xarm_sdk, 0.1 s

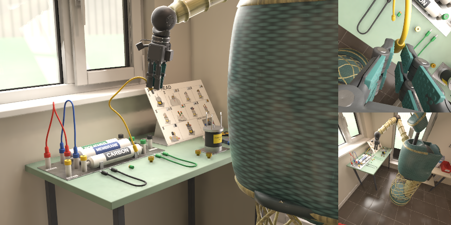R 590 -241 1130, 22 -6 -97, 12 -99 8, 13. Base. Camera -200 1024 1316, 49 -85 -19, -87 -50 -2
arm.set_servo_cartesian([590.2, -240.6, 1130.1, 175.1, -12.2, 7.9])
arm.set_gripper_position(102)
base.move(0.0, 0.0, 0.0)

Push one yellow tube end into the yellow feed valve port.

arm.set_servo_cartesian([646.4, -213.7, 1123.8, 182.8, -26.7, 1.3])
arm.set_gripper_position(0)
